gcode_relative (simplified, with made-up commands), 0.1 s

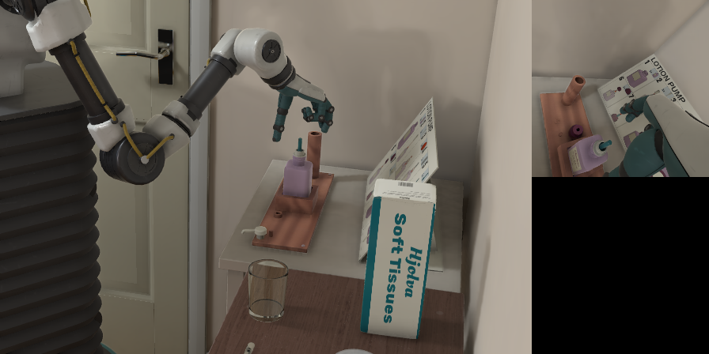R 516 -303 180, 6 1 -100, 99 -10 6, 96, tips 15 -11 123, 22 104 125, 5 98 126, -10 41 66, -22 39 60. Base. Camera -581 -1589 823, 56 72 -41, 80 -60 4

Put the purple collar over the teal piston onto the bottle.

G4 P0
